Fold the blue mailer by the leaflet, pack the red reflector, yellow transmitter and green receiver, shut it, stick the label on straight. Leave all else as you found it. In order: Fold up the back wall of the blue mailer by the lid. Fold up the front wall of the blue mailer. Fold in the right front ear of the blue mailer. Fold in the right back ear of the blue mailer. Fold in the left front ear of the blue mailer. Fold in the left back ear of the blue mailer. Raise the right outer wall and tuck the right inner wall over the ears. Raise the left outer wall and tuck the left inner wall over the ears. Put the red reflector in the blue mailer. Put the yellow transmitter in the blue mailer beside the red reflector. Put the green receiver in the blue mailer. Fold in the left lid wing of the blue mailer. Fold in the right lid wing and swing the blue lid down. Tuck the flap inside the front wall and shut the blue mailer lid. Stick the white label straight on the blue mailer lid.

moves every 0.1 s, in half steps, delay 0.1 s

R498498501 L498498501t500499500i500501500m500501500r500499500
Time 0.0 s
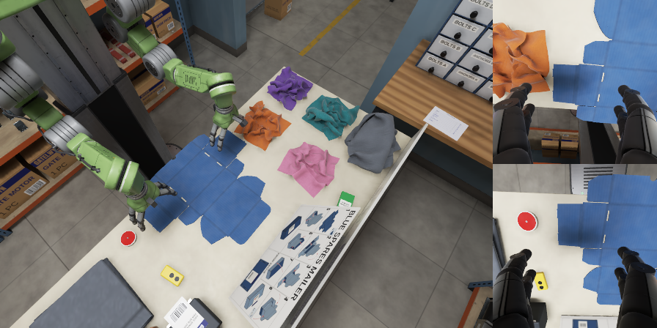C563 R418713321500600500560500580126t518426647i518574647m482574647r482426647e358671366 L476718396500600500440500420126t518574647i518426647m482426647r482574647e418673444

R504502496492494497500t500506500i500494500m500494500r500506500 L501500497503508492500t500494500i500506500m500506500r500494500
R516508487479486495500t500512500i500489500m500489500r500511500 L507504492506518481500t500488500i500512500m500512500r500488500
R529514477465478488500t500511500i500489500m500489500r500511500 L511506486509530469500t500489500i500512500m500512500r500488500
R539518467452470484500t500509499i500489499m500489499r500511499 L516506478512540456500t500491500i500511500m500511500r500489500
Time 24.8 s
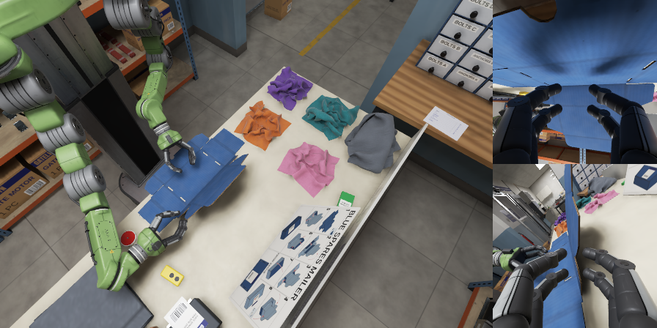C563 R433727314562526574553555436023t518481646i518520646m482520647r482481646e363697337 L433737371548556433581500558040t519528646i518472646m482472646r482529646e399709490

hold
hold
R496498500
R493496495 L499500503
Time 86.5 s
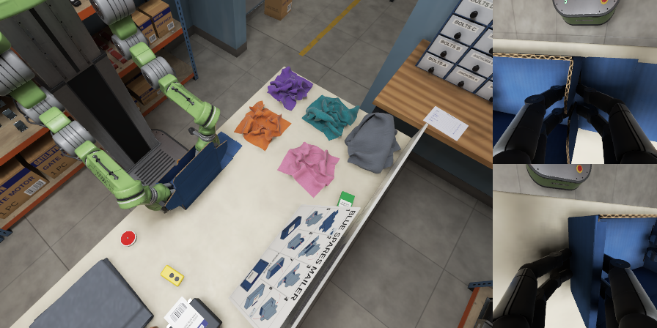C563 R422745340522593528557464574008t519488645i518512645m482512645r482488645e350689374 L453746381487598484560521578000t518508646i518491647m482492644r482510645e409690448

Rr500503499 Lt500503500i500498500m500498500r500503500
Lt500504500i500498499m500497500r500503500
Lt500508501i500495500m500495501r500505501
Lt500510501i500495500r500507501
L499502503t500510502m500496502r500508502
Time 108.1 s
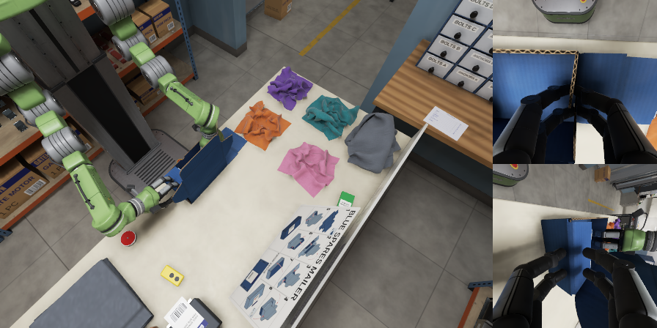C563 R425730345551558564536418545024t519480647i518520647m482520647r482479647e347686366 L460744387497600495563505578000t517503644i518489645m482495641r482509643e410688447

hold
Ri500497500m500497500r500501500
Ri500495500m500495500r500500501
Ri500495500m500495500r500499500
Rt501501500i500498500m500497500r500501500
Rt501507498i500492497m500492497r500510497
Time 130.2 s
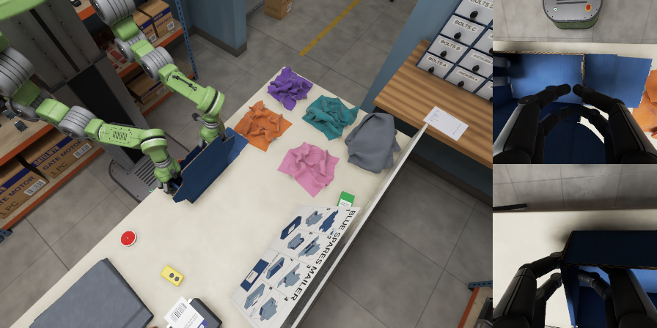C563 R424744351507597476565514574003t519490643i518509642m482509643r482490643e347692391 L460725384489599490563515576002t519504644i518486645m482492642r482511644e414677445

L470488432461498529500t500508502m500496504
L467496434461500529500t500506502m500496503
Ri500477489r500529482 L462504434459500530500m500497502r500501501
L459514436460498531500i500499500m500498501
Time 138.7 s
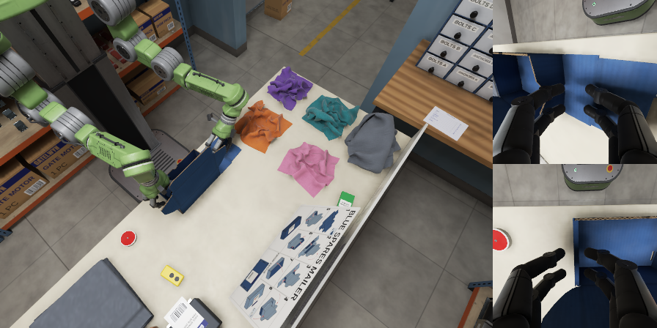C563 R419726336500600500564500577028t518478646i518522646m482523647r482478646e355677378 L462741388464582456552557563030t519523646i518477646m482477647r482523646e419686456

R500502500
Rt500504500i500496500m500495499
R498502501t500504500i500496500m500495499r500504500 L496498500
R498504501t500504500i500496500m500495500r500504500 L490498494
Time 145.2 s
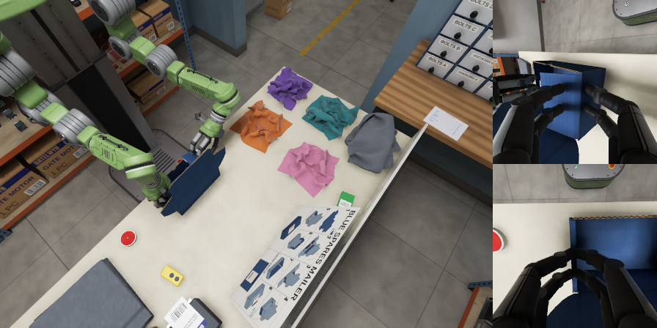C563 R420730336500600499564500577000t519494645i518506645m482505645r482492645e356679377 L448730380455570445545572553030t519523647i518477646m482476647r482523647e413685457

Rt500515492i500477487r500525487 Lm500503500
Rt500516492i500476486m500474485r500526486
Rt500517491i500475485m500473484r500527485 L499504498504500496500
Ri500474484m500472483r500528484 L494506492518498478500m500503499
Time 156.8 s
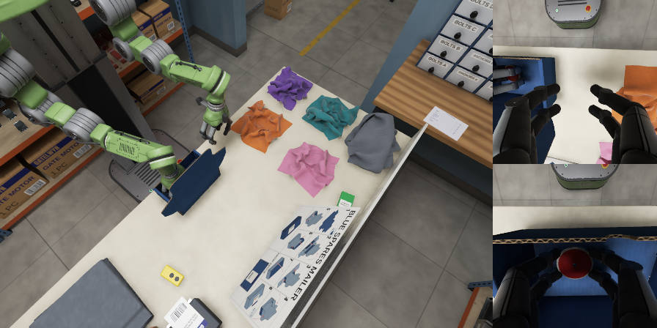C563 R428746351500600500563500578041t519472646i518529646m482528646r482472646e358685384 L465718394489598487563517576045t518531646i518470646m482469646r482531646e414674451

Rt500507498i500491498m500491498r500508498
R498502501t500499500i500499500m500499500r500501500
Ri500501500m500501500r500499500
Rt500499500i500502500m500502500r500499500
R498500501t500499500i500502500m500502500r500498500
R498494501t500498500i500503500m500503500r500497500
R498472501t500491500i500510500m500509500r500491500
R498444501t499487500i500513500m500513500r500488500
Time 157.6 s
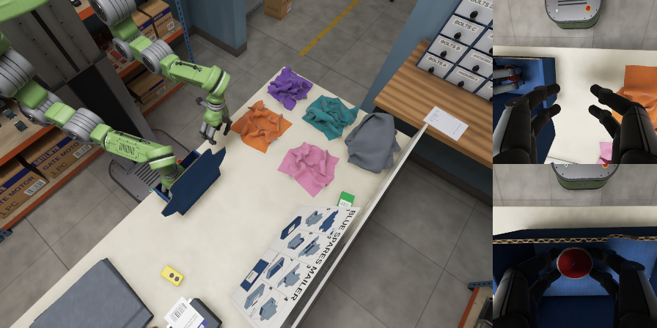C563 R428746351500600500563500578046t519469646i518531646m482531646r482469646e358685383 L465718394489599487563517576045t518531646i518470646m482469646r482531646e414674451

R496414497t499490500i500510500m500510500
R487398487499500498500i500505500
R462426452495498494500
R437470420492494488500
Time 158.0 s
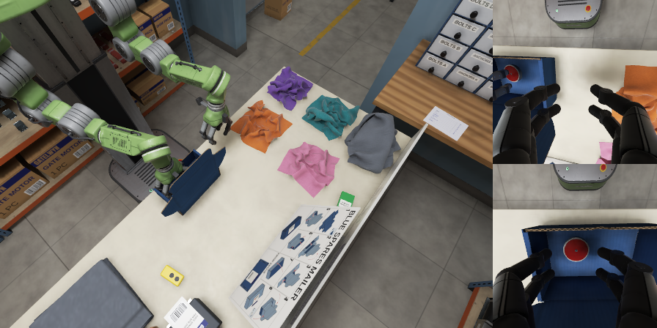C563 R427729350501600499563500578069t518457646i518543646m482542646r482458646e357677383 L465718394489598487563517576045t518531646i518470646m482469646r482531646e414674451

R425492404491494487500
R422496398490494485500
R426496398488494486500
R440498398488494486500
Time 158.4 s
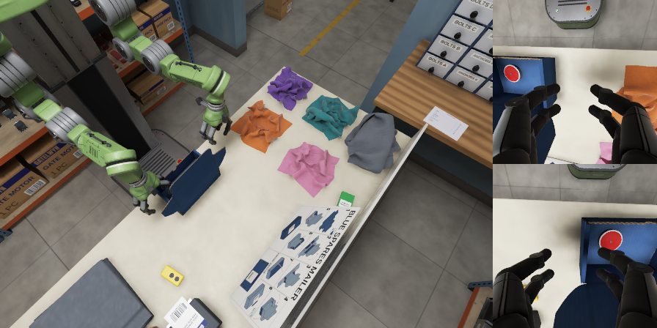C563 R413725330511599493560499580070t518457646i518543646m482543646r482457646e346681380 L465718394489598487563517576045t518531646i518470646m482469646r482531646e414674451

R477500393488496486500
R518502388488496486500
R546504392489494488500
R562504397489496488500
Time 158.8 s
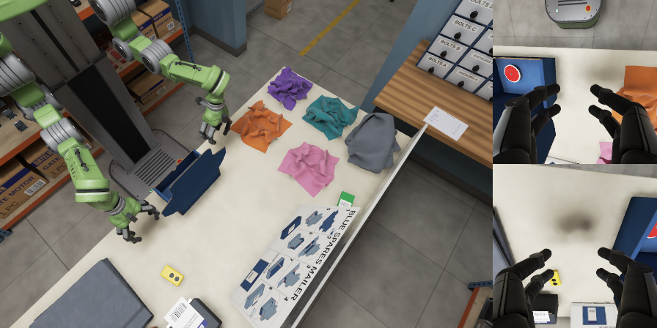C563 R408725306522597487556498583070t518457646i518543646m482543646r482457646e345684371 L465718394489599486563517576045t518531646i518470646m482469646r482531646e414674451

R570502400488496486500
R570502402488496486500
R569504401488496486500
R564510409489496488500
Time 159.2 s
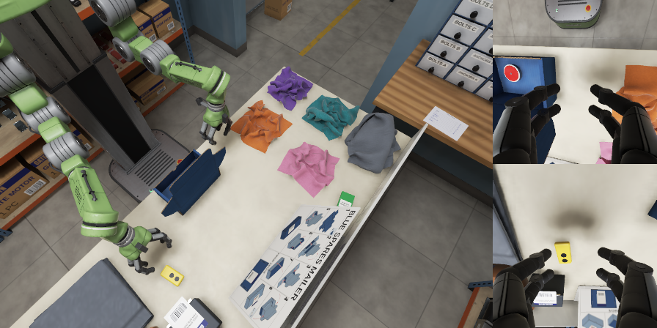C563 R422727283531593482553499585070t518457646i518543646m482543646r482457646e355679355 L465718394489599487563517576045t518531646i518470646m482469646r482531646e414674451

R543528443491498491500
R518542478
R506530499
R503508505
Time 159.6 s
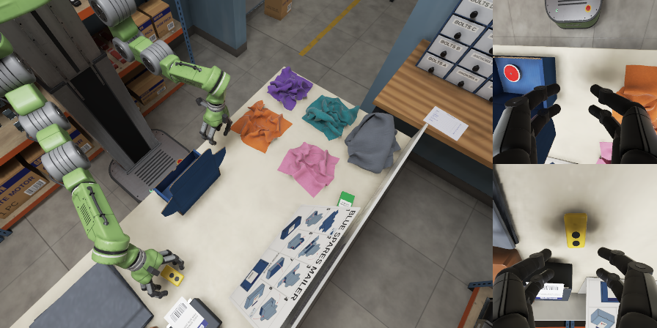C563 R431733269537590479551500586070t518457646i518543646m482543646r482457646e361674345 L465718394489599487563517576045t518531646i518470646m482469646r482531646e413674451

hold
hold
R499498503
hold
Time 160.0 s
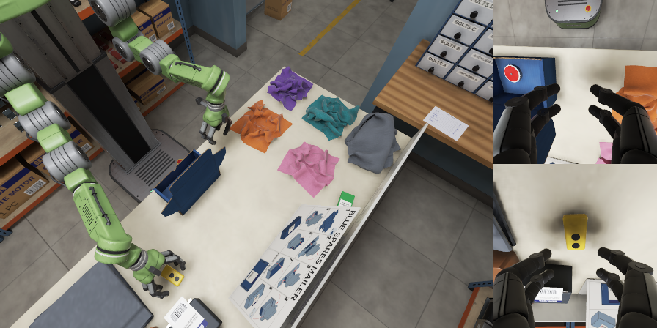C563 R432734269537590478551500586070t518457646i518543646m482543646r482457646e362675345 L465718394489599487563517576045t518531646i518470646m482469646r482531646e414674451

R500508504t500506500i500494500m500494500r500506500
R501528506t500511500i500489500m500488500r500511500
R503540505t500512500i500488500m500488500r500512500
R501540502t500512500i500488500m500488500r500512500
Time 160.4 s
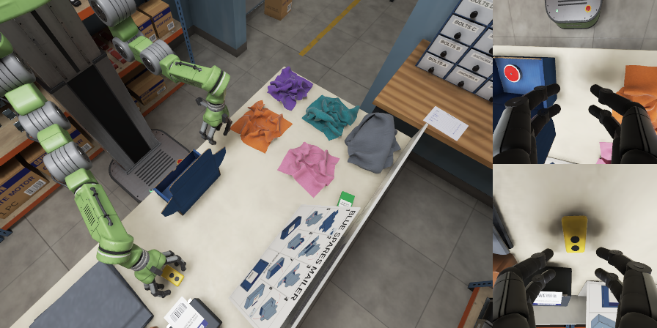C563 R432737269537590478551500586060t518462647i518538646m482538646r482462646e362676345 L465718394489599487563517576045t518531646i518470646m482469646r482531646e414674451

R499532503t500512500i500488500m500488500r500512500
R497516504499500498500t500504500i500495500m500496500r500505500
R497506504t500504499i500494499m500494499r500506499
Rt500508497i500487496m500489497r500511497
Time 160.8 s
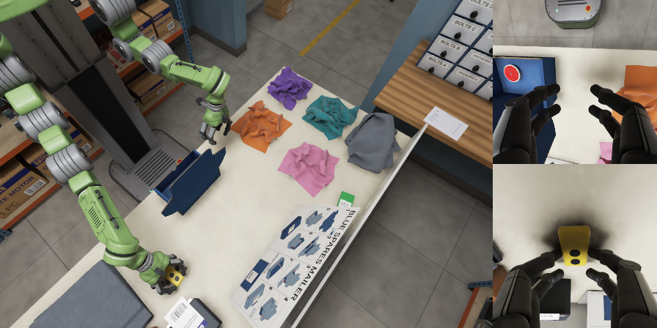C563 R432744269538590478551500586037t518474647i518527647m482525646r482475646e362677345 L465718394489599487563517576045t518531646i518470646m482469646r482531646e414674451

Rt500514495i500480493m500482494r500518494
hold
Rt500515495i500478493m500489496r500511496
Rt500515496i500479494m500495499r500505499
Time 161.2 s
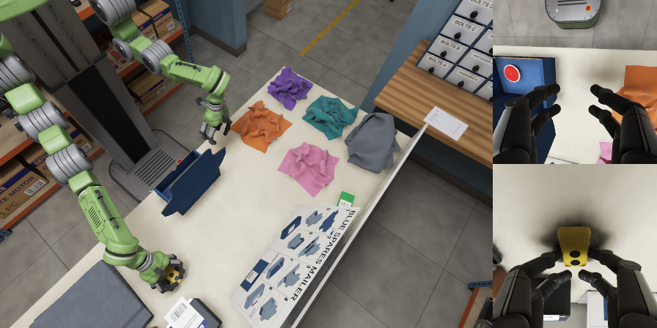C563 R432745269538590478551500586035t518475646i518526646m482510641r482490642e362678345 L465718394489599487563517576045t518531646i518470646m482469646r482531646e414674451

Rm500498500r500502500
R499486503 L497500504501496497500t500506500i500493500m500494500r500506500
R499462503 L494502505500486491500t500512500i500488500m500488500r500512500
R495430507 L489506510502474481500t500516500i500483500m500483500r500517500
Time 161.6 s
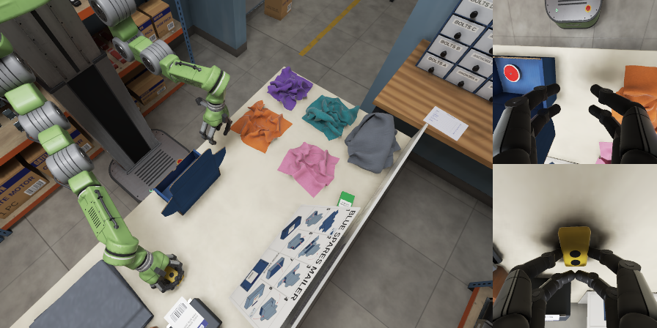C563 R432744269538590478551500586034t518476646i518526646m482507641r482493641e362678345 L465718394490599487562516577047t518532646i518469646m482469646r482532646e413675451

R487404518 L485510514503462474500t500518500i500482500m500481500r500518500
R471412541500502500500 L481512516502458472500t500518500i500481500m500481500r500519500
R451450572 L482512513504458471500t500516500i500483500m500483500r500517500
R438484594501504502500 L484512513504458471500
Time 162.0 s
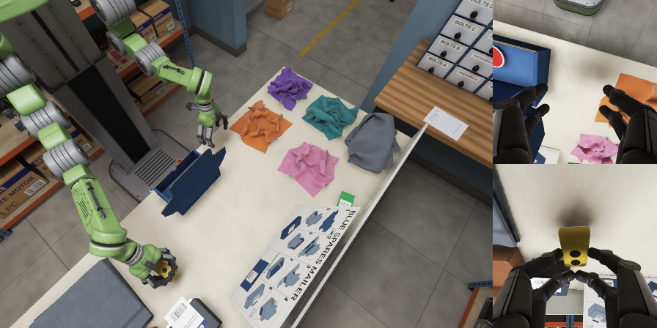C563 R429727273538590477552500586034t518476646i518526646m482507641r482493641e358677350 L463721397510599488542506591089t518553647i518448646m482448647r482552647e403681456

R432496601501504502500 L486512512506458472500
R432498601502504499500 L488512517508456476500
R433498603502504499500 L494512523508456476500
R439498607503504501500 L513510543509462478500
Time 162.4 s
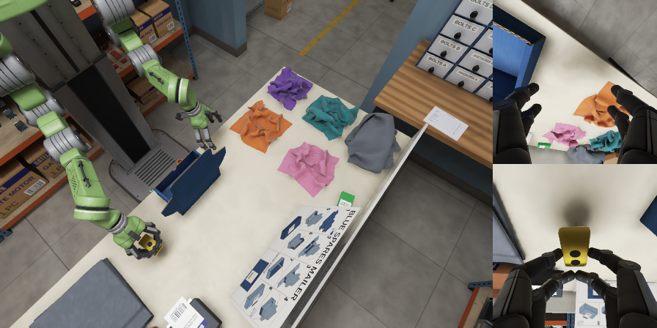C563 R415725294538589475554500584034t518476646i518526646m482507641r482493641e345688368 L460723400532595500511496599110t518563647i518437646m482437647r482563647e396685459

R460496612503504501500 L543502577509476487500
R498496611501504502500 L565496602505484493500
R543498604501504502500 L574494611504488496500
R577500595503504501500 L576492612504492496500
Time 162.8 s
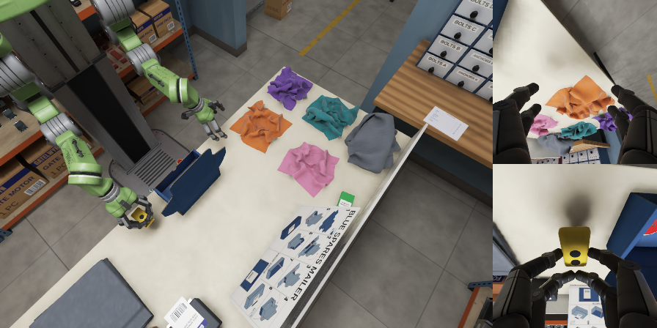C563 R407724317537589474557500582034t518476646i518526646m482507641r482493641e333692386 L468724415541590513489491599110t518563646i518437646m482437647r482563647e394687464

R589500587503504501500 L577492609504492496500
R589500583502504499500 L575492608504492494500
R587498584500504500500 L573490609503492492500
R587498584500504500500 L574490611500492491500
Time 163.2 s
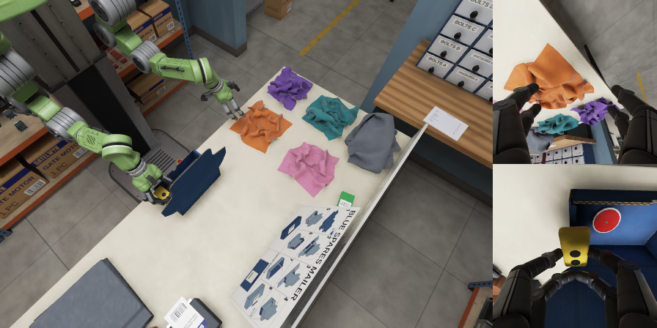C563 R425724337535590473560500580034t518476646i518526646m482507641r482493641e339691390 L485722439543588518482489598110t518563646i518437646m482437647r482563647e396689468

R587496584 L574490611500492491500
R575512574501502497500 L574490611502492490500
R550544551 L575492608502492490500
R527568527 L575492608499492489500
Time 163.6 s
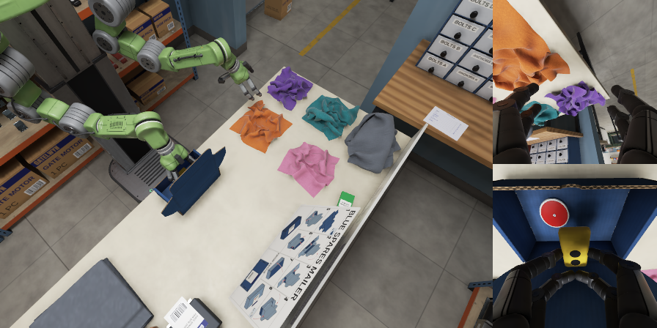C563 R444725354534590472563501578034t518476646i518526646m482507641r482493641e351689392 L502721463547586521475490596110t518563646i518437646m482437647r482563647e402690471

R509576509 L573488609498492487500
R497566499 L572488607501492488500
R495546498 L572488607501492488500
R496524500 L573490609498492487500
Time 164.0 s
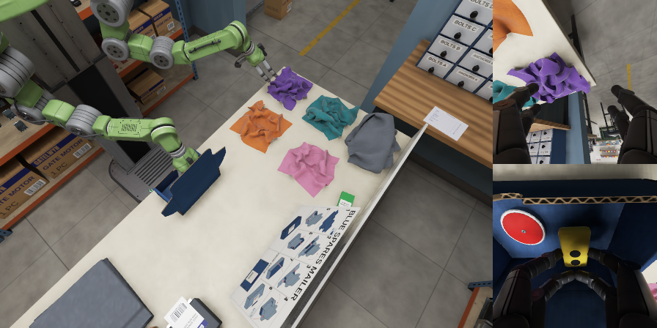C563 R448740358534590472563500578034t518476646i518526646m482507641r482493641e352693393 L519719487551582524468493594110t518563646i518437646m482437647r482563647e412690476

R496508500 L575490608497490486500
L567490598498492487500
L548490574497494490500
Re510532497 L530492546498496492500e535534520
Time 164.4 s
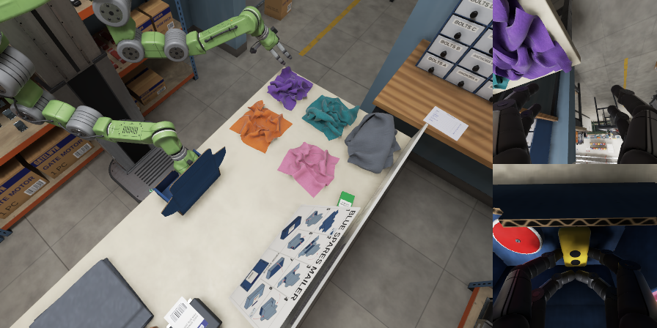C563 R447744358535590472562500578034t518476646i518526646m482507641r482493641e351695393 L535718510556579526461498592110t518563646i518437646m482437647r482563647e425687484

Re511532499 L511494517
Re511532499
Re511532499 L497496499
Re511532499
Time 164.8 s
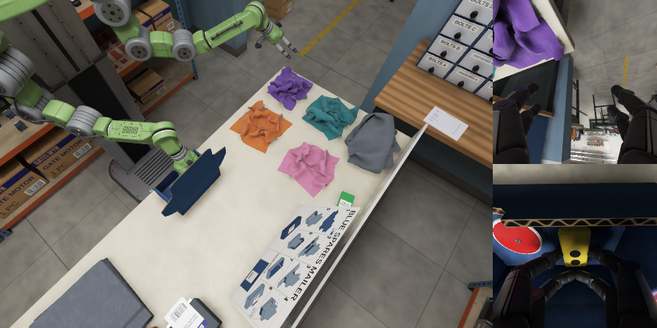C563 R447744358535590472562500578034t518476646i518526646m482507641r482493641e351695393 L539717516558577526459500591110t518563646i518437646m482437647r482563647e429691486

Re511532499
Re511532499
Re511532499 L497496499
Re511532499 L496496497
Re511532499
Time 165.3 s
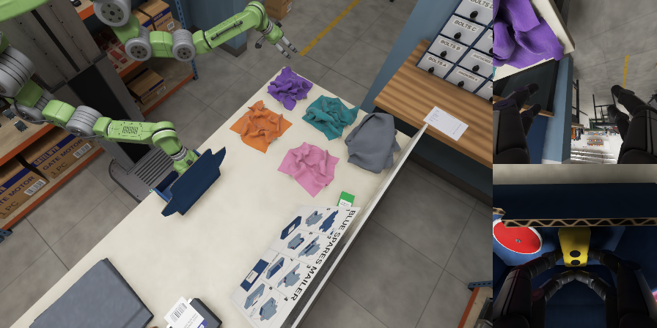C563 R447744358535590472562500578034t518476646i518526646m482507641r482493641e351695393 L539717516558577526459500591110t518563646i518437646m482437647r482563647e429691486

Re511532499
Re511532499
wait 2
R497500499t500512496i500482495
Rt500505499i500493499m500499500r500501500
R497500499t500499500i500501500m500501500r500499500
Rt500499500i500501500
R498498501t500498500i500502500m500502500r500498500
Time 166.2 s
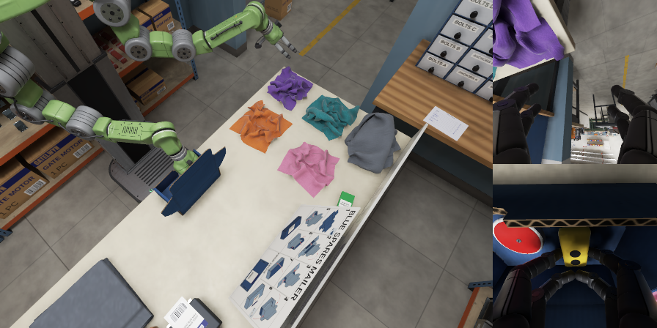C563 R447744358535590472563500578037t518474647i518528646m482507641r482492641e351695393 L539717516558577526459500591110t518563646i518437646m482437647r482563647e429691486

R498492501t500498500i500502500m500503500r500497500
R497472499t500495500i500505500m500508502r500492502
R497448499500502500500t500491500i500509500m500519504r500481504
R494418496t500494500i500506500m500520504r500480504
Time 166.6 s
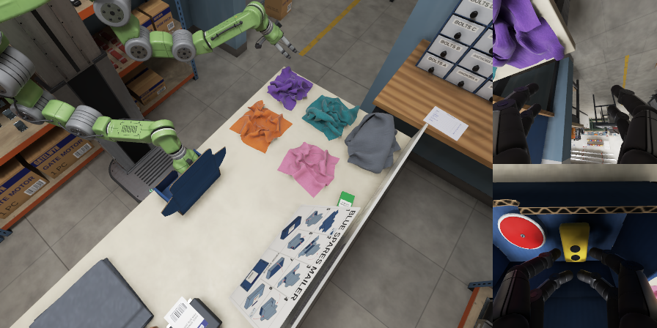C563 R447740358534590472563500578044t518470647i518531646m482513642r482487642e351694393 L539717516558577526459500591110t518563646i518437646m482437647r482563647e429691486

R485400488504500503500i500502500m500517503r500484503
R455424460513498507500i500499500r500490502
R426460432521498512500m500505501
R409480418525498514500
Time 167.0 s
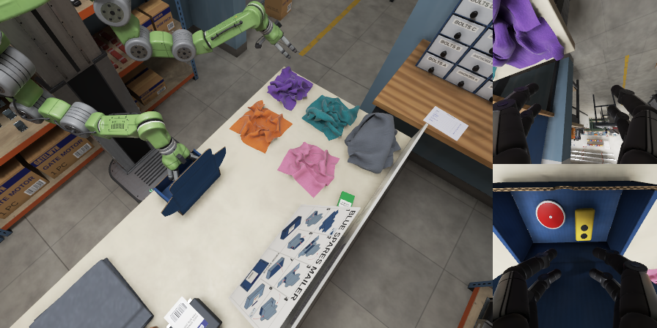C563 R441723352532592478562497578053t518466647i518535646m482532646r482468646e351687391 L539717516558577526459500591110t518563646i518437646m482437647r482563647e429691486

R406484415525498514500
R409484418523498515500m500501500r500499500
R409484418524498517500
R409484418524498517500
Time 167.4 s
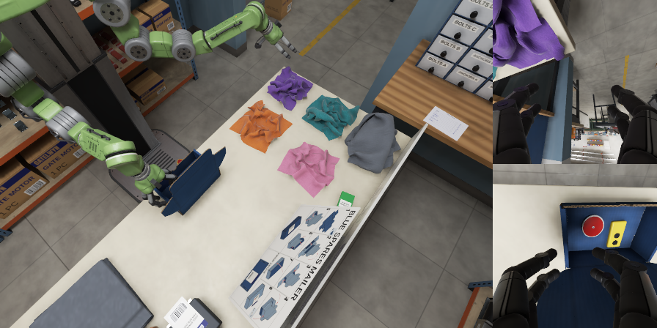C563 R421720335522598496562490578053t518466647i518534646m482533646r482467647e348681382 L539717516558577526459500591110t518563646i518437646m482437647r482563647e429691486

R411484422523498515500
R428486438519498511500
R449490456513498507500
R471496479
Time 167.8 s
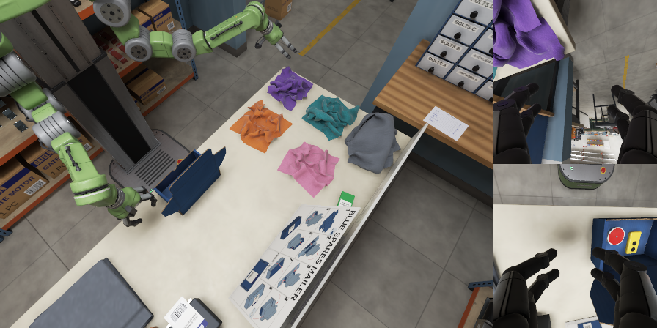C563 R405717320513598512562483577053t518466647i518534646m482533646r482466647e347672370 L539717516558577526459500591110t518563646i518437646m482437647r482563647e429691486

R490498494501500502500
R498498501
hold
hold
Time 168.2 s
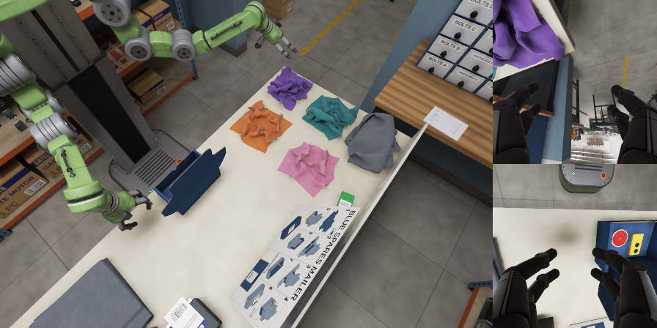C563 R403717318511598514562482577053t518466647i518534646m482533646r482466647e347670368 L539717516558577526459500591110t518563646i518437646m482437647r482563647e429691486

B501503495
B502508485
B503513474
B505518464
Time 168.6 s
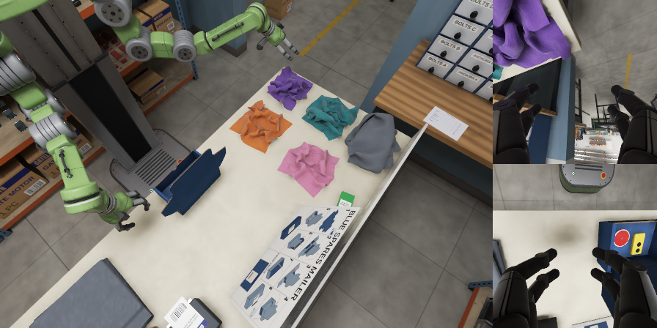C563 R400717317512598513564482575053t518466647i518534646m482533646r482466647e347670368 L542716511559577525462500593110t518563646i518437646m482437647r482563647e431691485

B507523455
B508527446
B509531439
L498498501 B510534433
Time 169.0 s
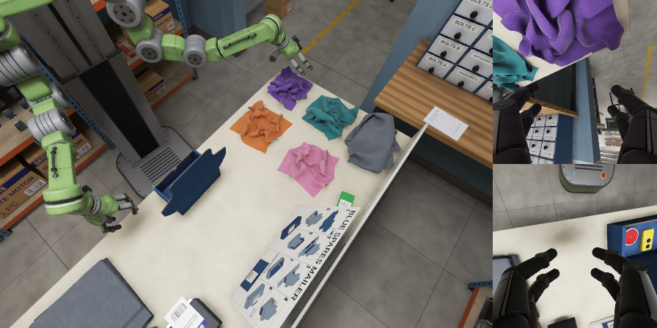C563 R389717315514598511574482565053t518466647i518534646m482533646r482466647e344670373 L558717486562577516476500597110t518563646i518437646m482437647r482563647e443691478

B511536428
B512537424
B513539422
B513539421
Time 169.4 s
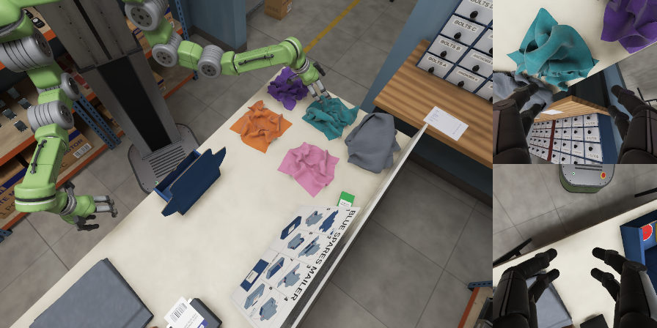C563 R372717316516598508587482547053t518466647i518534646m482533646r482466647e340670382 L574717444564577502498500600110t518563646i518437646m482437647r482563647e460691462

B512539422
B512537425
B511536428
B510534432
